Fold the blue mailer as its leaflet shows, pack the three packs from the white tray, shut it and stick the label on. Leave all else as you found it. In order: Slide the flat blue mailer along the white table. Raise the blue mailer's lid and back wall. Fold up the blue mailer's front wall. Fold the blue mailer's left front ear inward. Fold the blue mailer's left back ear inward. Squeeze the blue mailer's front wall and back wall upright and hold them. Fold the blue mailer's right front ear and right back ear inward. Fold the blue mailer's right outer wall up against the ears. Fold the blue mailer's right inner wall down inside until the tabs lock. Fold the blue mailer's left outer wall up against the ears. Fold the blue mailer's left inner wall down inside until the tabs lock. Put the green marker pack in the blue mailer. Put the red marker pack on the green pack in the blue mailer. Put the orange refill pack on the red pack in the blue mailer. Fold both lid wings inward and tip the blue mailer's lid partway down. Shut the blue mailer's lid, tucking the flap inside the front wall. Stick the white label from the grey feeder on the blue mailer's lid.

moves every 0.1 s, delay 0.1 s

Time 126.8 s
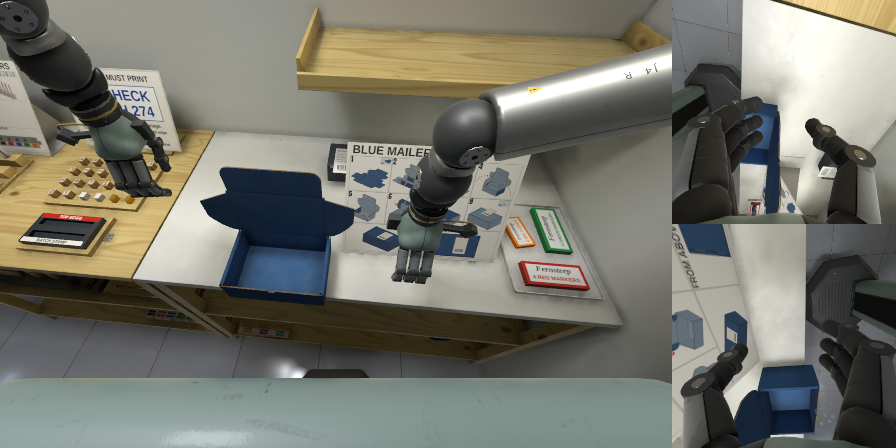C555 R537626317500600500490500400085t500447645i523551647m500550647r477551647e601521304 L408600346504600505497496600049t500534645i523467646m500467646r477467646e373514277 E500555

E403510
E409509
E436506
hold
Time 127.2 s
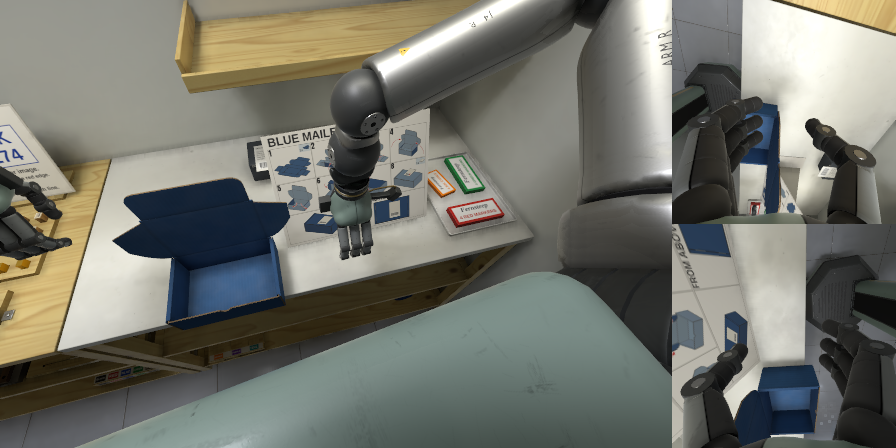C557 R501626325500600500529500404085t500447645i523551647m500550647r477551647e565520338 L371599303502600506460496591049t500534645i523467646m500467646r477467646e365513226 E478557

hold
hold
hold
hold
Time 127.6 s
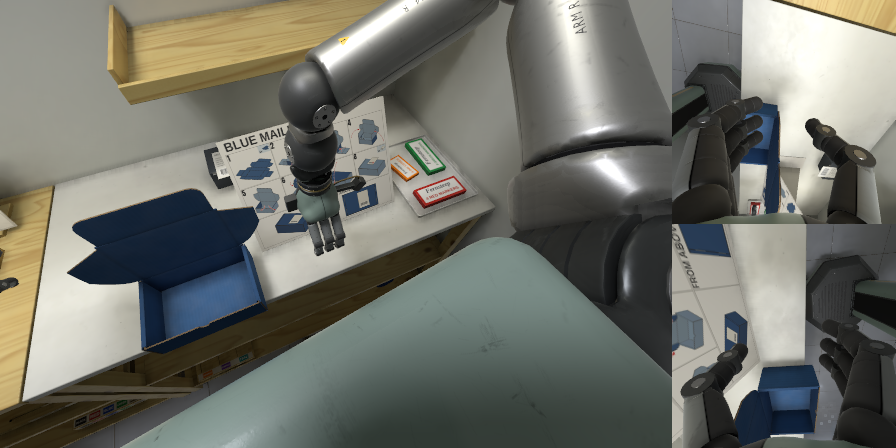C558 R490625325500600500540500408085t500447645i523551647m500550647r477551647e552520346 L363599287501600506449496586049t500534645i523467646m500467646r477467646e367513210 E471558

hold
R523505510501505501500t500501500m500499500
R544511520503511502500
R554513524503513503500t500508500i500496500m500496500r500496500
R553512524503512503500t500501500i500499500m500499500r500499500
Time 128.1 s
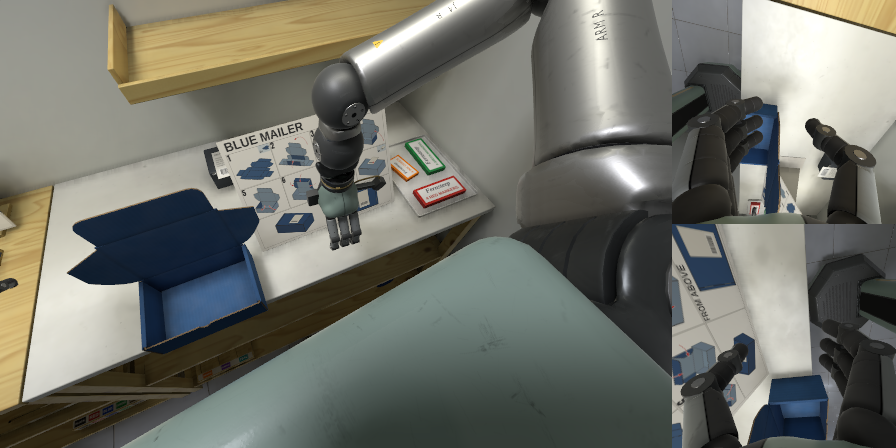C558 R502629331498600503530503405084t500448645i523551647m500550647r477551647e564523345 L363599287501600506449496586049t500534645i523467646m500467646r477467646e367513210 E471558

R551512523504512503500t500504500i500498500m500498500r500498500e563528483
R549512523504512502500t500513500i500493500m500493500r500494500
R550512523503513502500t500500501i500499500m500499500r500499500
R550511523503513502500t500497500m500501500
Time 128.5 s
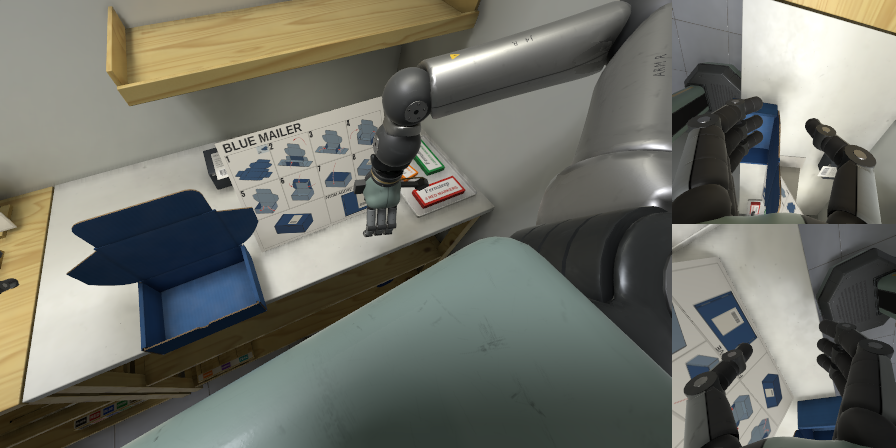C558 R521634340495600508514508401076t500453645i523548647m500547647r477548647e592535338 L363599287501600506449495586049t500534645i523467646m500467646r477467646e366513210 E471558

R551511524504513502500i500503500
R551510525503514502500
R549508527500517502500
R547505529498520501500m500501500
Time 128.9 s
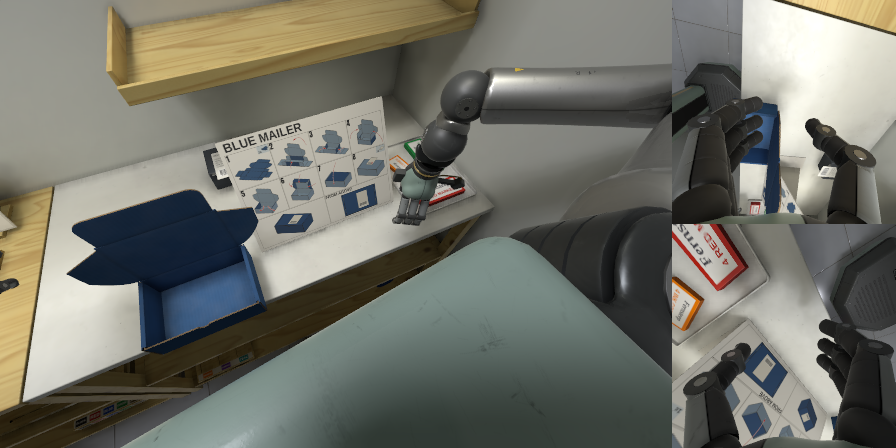C558 R546640353493599513490512401079t500451645i523548647m500547647r477547647e614546321 L363599287501600506449495586049t500534645i523467646m500467646r477467646e366513211 E471558

R547502532497521501500
R547502531497521501500
R547502531497521501500
R545502531497521501500
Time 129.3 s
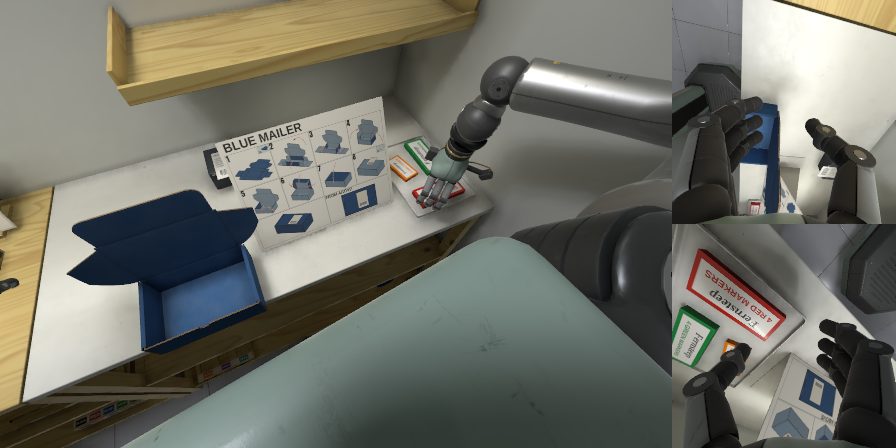C558 R565641365494599510463507407080t500451645i523548647m500548647r477547647e621551311 L363599287501600506449496586049t500534645i523467646m500467646r477467646e366513211 E471558

R538501537497522500500
R527500543497522500500
R509498550497521500500
R494498553497519499500
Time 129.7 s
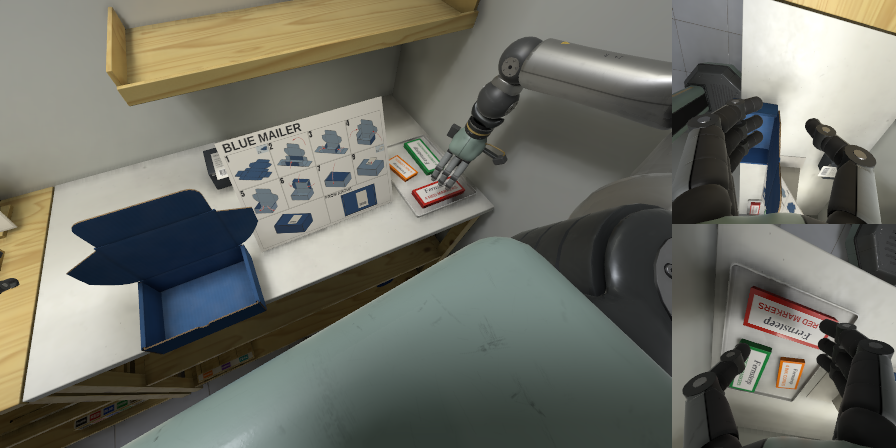C558 R581642382495600506434501425080t500451645i523548647m500548647r477547647e617549316 L363599287501600506449495586049t500534645i523467646m500467646r477467646e366513211 E471558

R486497554497518499500
R486497551498517499500
R489497541499514499500
R493497529499510499500
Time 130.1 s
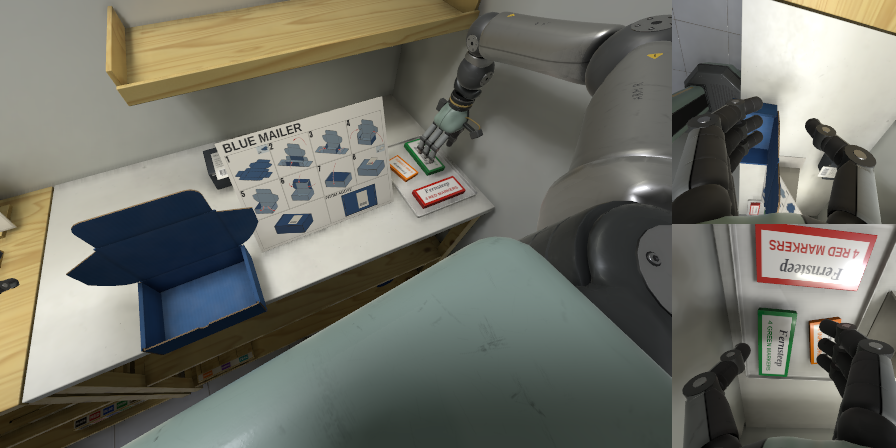C558 R578642405497600501416498446080t500451645i523548647m500548647r477547647e596545336 L363599287501600506449496586049t500534645i523467646m500467646r477467646e366513210 E471558

R495497524499508499500
R495498523499508499500
R495498518499506499500
R496498509
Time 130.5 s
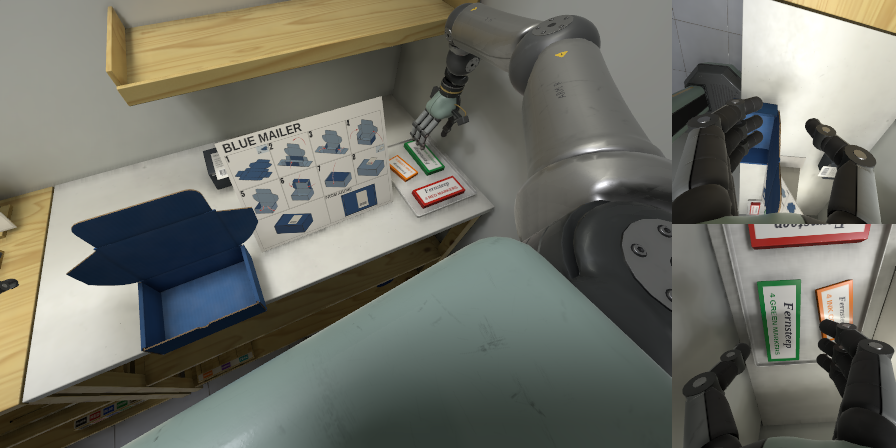C558 R574641419498600499409497460080t500451645i523548647m500548647r477547647e574549346 L363599287501600506449495586049t500534645i523467646m500467646r477467646e366513210 E471558

R500498501501501500500
hold
R502498497
hold
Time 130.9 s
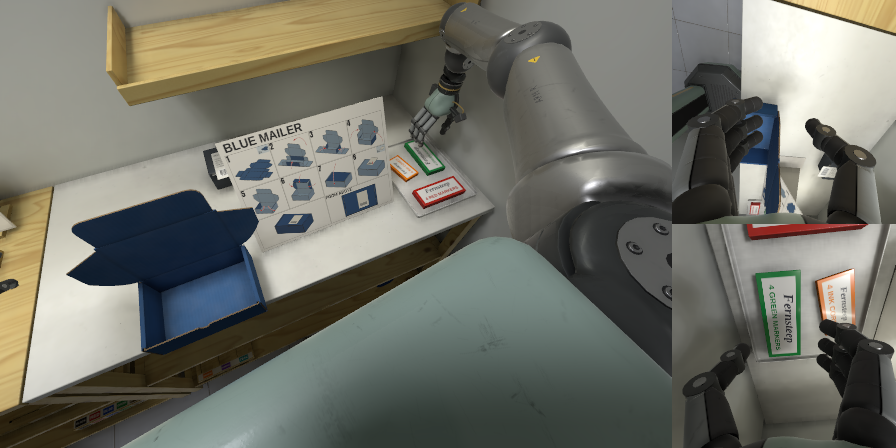C558 R574641420498600499408497461080t500451645i523548647m500548647r477547647e568551348 L363599287501600506449495586049t500534645i523467646m500467646r477467646e366513210 E471558

hold
R499500497
hold
R500498497
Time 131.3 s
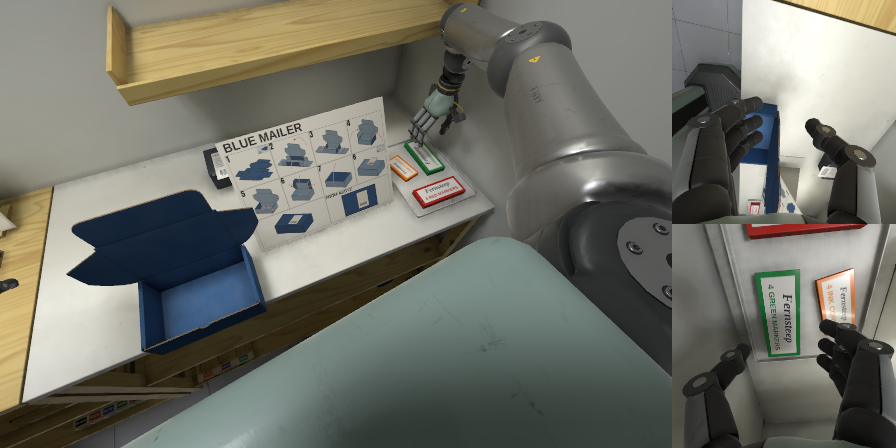C558 R574641420498600499408497461080t500451645i523548647m500548647r477547647e568551348 L363599287501600506449496586049t500534645i523467646m500467646r477467646e366513210 E471558

hold
hold
R499515496
R499531494e499517500
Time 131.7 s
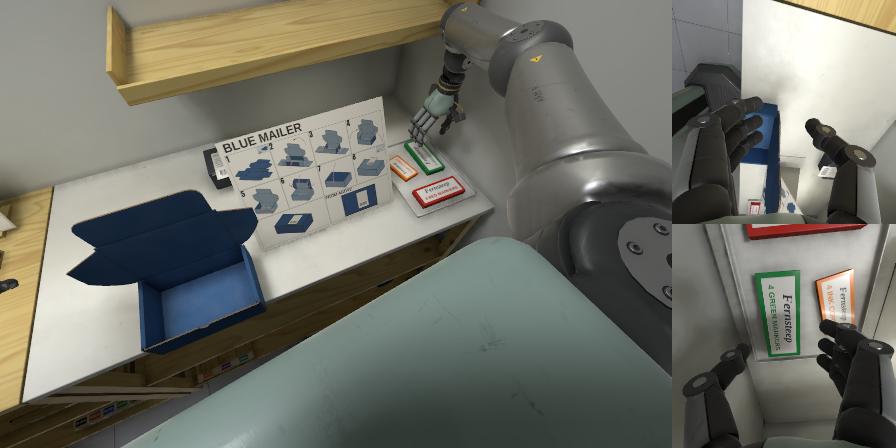C558 R574641420498600499408497461080t500451645i523548647m500548647r477547647e568551348 L363599287501600506449495586049t500534645i523467646m500467646r477467646e366513210 E471558

R500536494e497520499
R500534495500501500500e492521500
R500525496e490519500
R500516497e491515500
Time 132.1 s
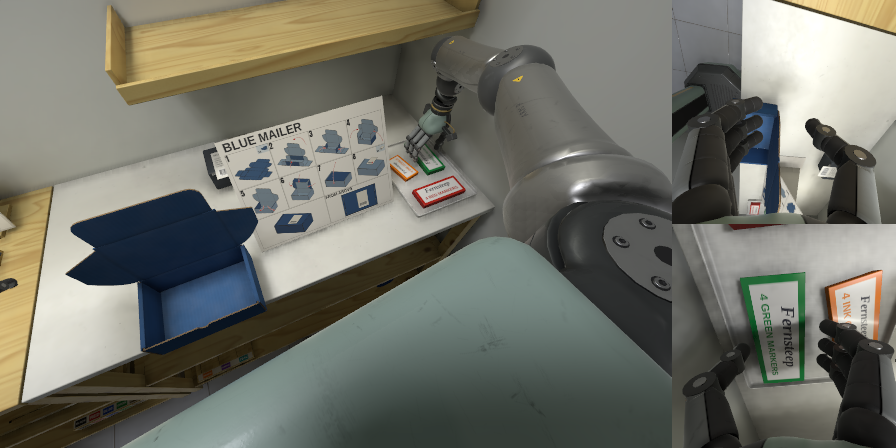C558 R573657418498600498408498462080t500451645i523548647m500548647r477547647e567558348 L363599287501600506449496586049t500534645i523467646m500467646r477467646e366513210 E471558

R500512498e491512500
R499510498e490512499
R500505498e492509500
Re495507500
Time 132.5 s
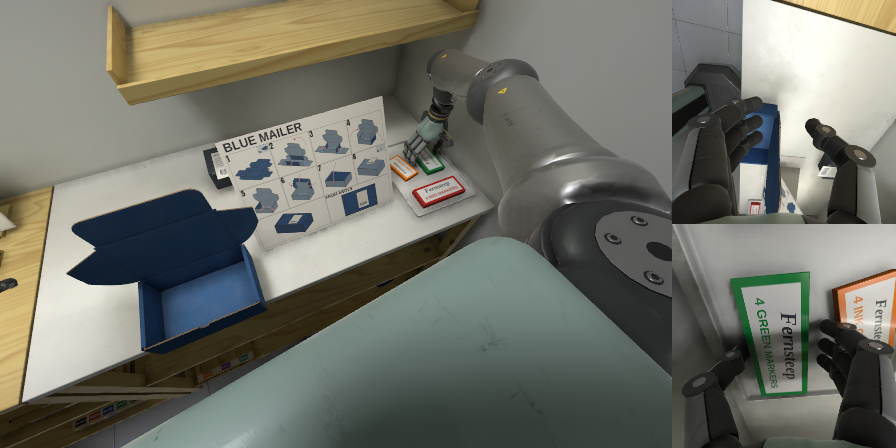C558 R574661419499600499408498462080t500451645i523548647m500548647r477547647e565563348 L363599287501600506449495586049t500534645i523467646m500467646r477467646e367513211 E471558

R500505498r500501500
hold
Rt500502500i500498500m500498500r500499500
R500504498t500506500i500495500m500495500r500495500
R500502498t500509500i500491500m500491500r500491500
R500501498t500512500i500488500m500489500r500488500
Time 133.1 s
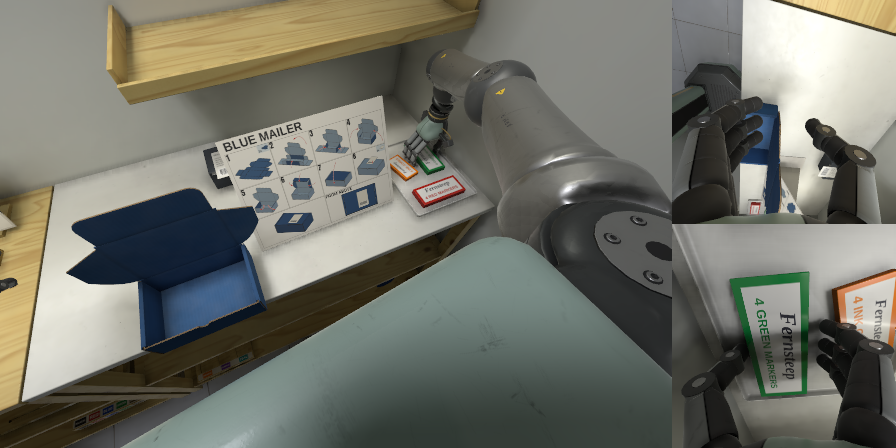C558 R574661419499600499408498462079t500451645i523547647m500547647r477547647e564564349 L363599287501600506449495586049t500534645i523467646m500467646r477467646e367513211 E471558

R500500497t500512500i500489500m500489500r500489500
R500500497t500511500i500495500m500495500r500495500
Rt500501500i500499500m500501500r500499500
Rt500504500i500498500m500499500r500498500
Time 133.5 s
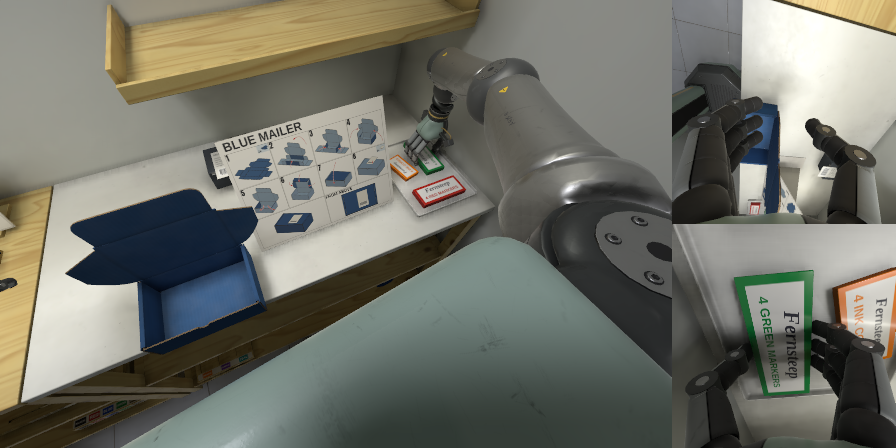C558 R574661419499600499408498462063t500457645i523537647m500537647r477537647e565563348 L363599287501600506449496586049t500534645i523467646m500467646r477467646e366513210 E471558

Rt500509499i500496499m500496499r500496499
R500496496t500512499i500494499m500494499r500494499
R502476493
R504456487500499501500t500512499i500494500m500494500r500493500
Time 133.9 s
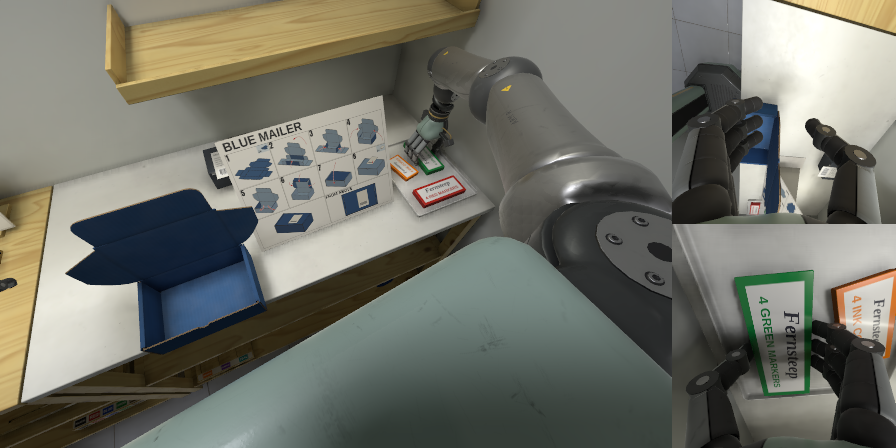C558 R574661419498600499408498462062t500458645i523537646m500537646r477537646e566562348 L363599287501600506449496586049t500534645i523467646m500467646r477467646e367513210 E471558

R507461475501494501500
R509479465502488500500
R509488461503486500500i500493499
R510490455503484501500
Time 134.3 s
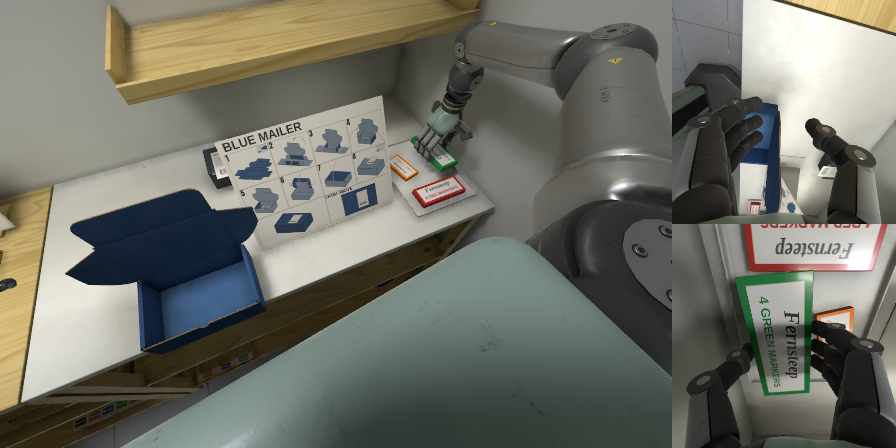C558 R577646407498600501413499451061t500458645i523537647m500537647r477537647e589549340 L363598287501600506449495586049t500534645i523467646m500467646r477467646e366513210 E471558

R512491447503482501500
R510491442503480501500
R504491440503479501500
R486493447503478500500
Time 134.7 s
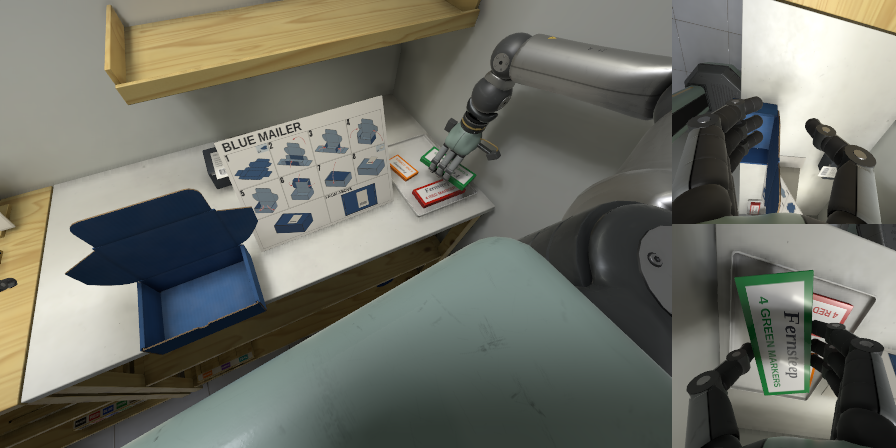C558 R581643384496600506430502429061t500458645i523536647m500537647r477536647e614549321 L363599287501600506449496586049t500534645i523467646m500467646r477467646e366513210 E471558

R466495454503476499500
R453496461503476498500
R449496464503477498500
R450496465503478499500
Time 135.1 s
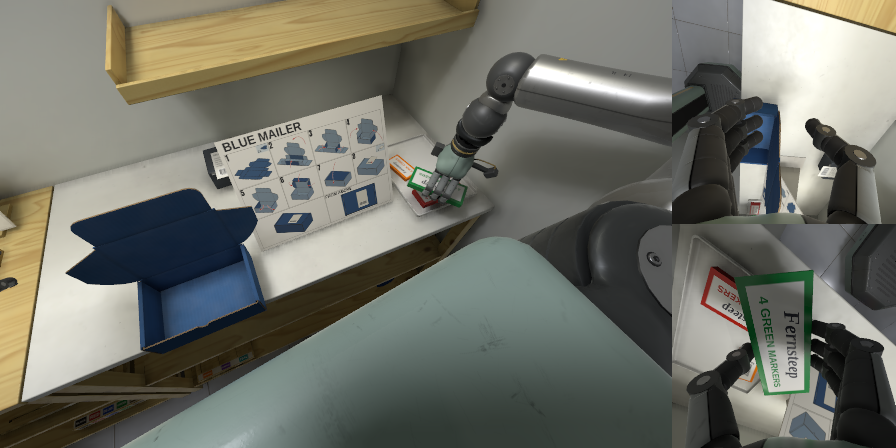C558 R569641368495599510455507411061t500458645i523536647m500537647r477537647e621551311 L363599288501600506449495586049t500534645i523467646m500467646r477467646e366513211 E471558

R450496464503477499500
R449496466502479499500
R449496469501481499500e471489535 Le500499502
R447496472500484498500
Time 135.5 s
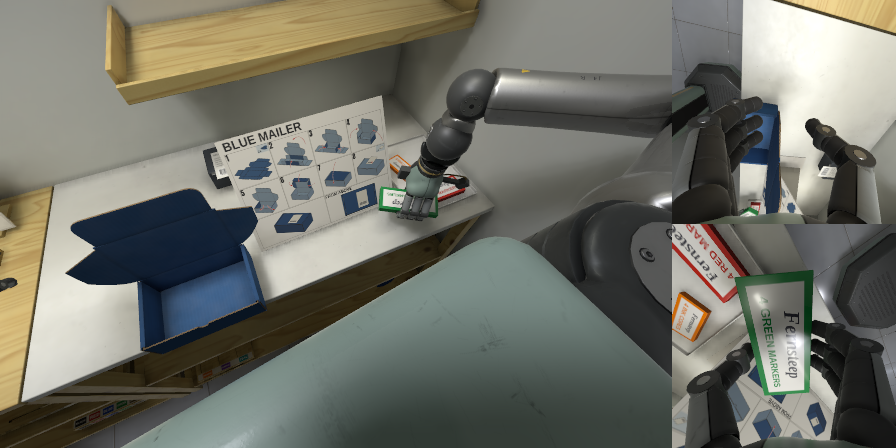C558 R544640352494599513491512401061t500458645i523536647m500537647r477536647e616550319 L363599287501600506449495586049t500534645i523467646m500467646r477467646e366513211 E471558

R445494475500486498500
R445496474499487498500
R447495475499487498500e439490537
R446495474499487498500e431484533
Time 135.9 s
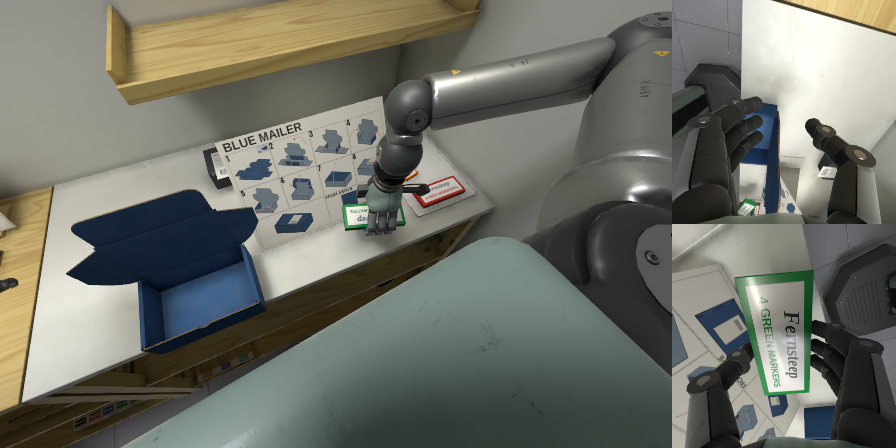C558 R523638342495599512511513401061t500458645i523536647m500536647r477536647e595545337 L363599287501600506449496586049t500534645i523467646m500467646r477467646e366513210 E471558

R446494474499487498500e429482527
R446495474498489499500e425478517
R447498472497491499500e428483510
R450498470497493498500e431493504
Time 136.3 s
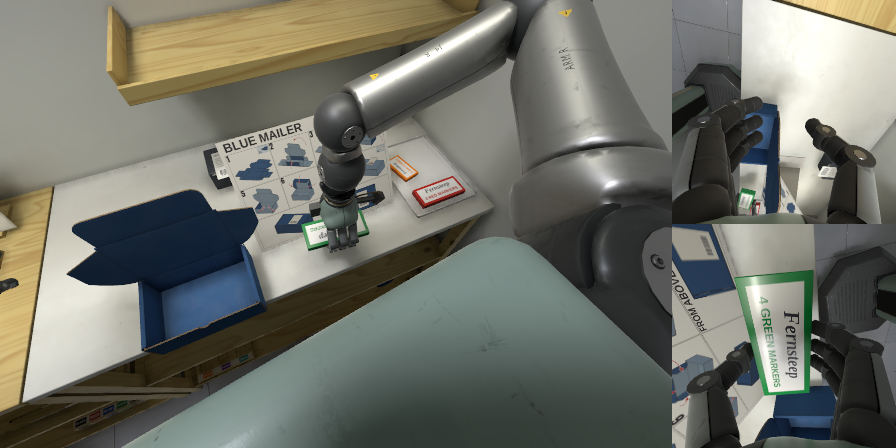C558 R496636329496600509531510405061t500458645i523536647m500536647r477536647e564536348 L363599287501600506449496586049t500534645i523467646m500467646r477467646e367512210 E471558

R450499467496494498500e434500500
R451500466495495498500e438503495
R452500467495496498500e443504491
R450500469e441496484
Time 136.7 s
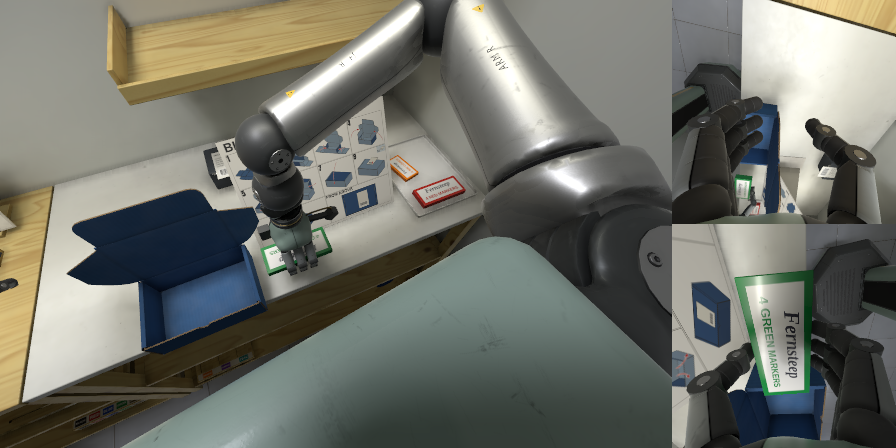C558 R474637315500600502539502408061t500458645i523536647m500536647r477536647e534535348 L363599287501600506449496586049t500534645i523467646m500467646r477467646e367513210 E471558

R448500472498499500500e442491478
R447500474e447496476
R447501475
R448501476
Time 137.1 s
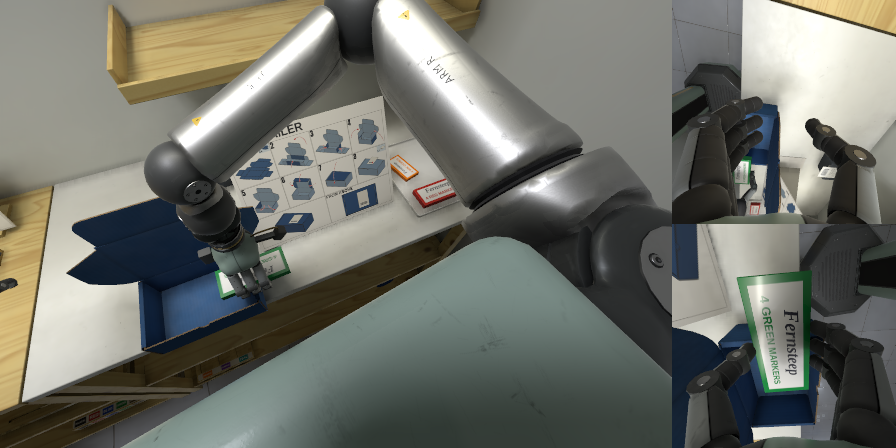C558 R451637303501600500540499409061t500458645i523536647m500537647r477537647e509533339 L363599287501600506449496586049t500534645i523467646m500467646r477467646e367513210 E471558

R447503478
R450512485
R456525493498500500500
R473540498
